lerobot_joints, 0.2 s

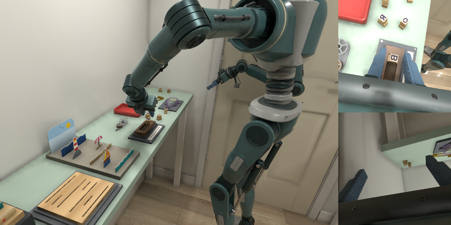R joints -16 18 -21 132 -1 -64 12, 390 -142 100, 72 18 -67, -29 96 -4, 110. L joints 86 90 -127 97 -39 38 -96, 352 407 79, 29 -57 -77, -89 -46 0, 32. Torso joints 493. Base. Camera -246 914 438, 62 -67 -41, -71 -70 5
{"right_j1.pos": -15.9, "right_j2.pos": 18.0, "right_j3.pos": -20.9, "right_j4.pos": 131.8, "right_j5.pos": -1.2, "right_j6.pos": -63.8, "right_j7.pos": 12.2, "right_grip.pos": 100, "left_j1.pos": 86.2, "left_j2.pos": 90.4, "left_j3.pos": -127.1, "left_j4.pos": 96.9, "left_j5.pos": -39.4, "left_j6.pos": 38.1, "left_j7.pos": -96.2, "left_grip.pos": 29, "t1.pos": 493.2, "forward.pos": 0.0, "left.pos": 0.0, "turn_left.pos": 0.0}

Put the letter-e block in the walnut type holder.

{"right_j1.pos": -15.8, "right_j2.pos": 18.0, "right_j3.pos": -20.9, "right_j4.pos": 131.7, "right_j5.pos": -1.2, "right_j6.pos": -63.8, "right_j7.pos": 12.2, "right_grip.pos": 100, "left_j1.pos": 87.6, "left_j2.pos": 93.2, "left_j3.pos": -122.7, "left_j4.pos": 102.7, "left_j5.pos": -50.1, "left_j6.pos": 34.0, "left_j7.pos": -77.2, "left_grip.pos": 29, "t1.pos": 493.1, "forward.pos": 0.0, "left.pos": 0.0, "turn_left.pos": 0.0}
